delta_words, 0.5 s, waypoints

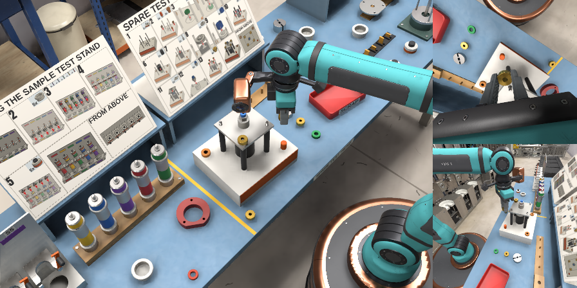R 107 996 825, 1 100 0, -5 0 -100, 24. Camera 1216, -6 80 60, 100 7 0

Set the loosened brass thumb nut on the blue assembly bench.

R right 30 down 50 cw 69 close 24
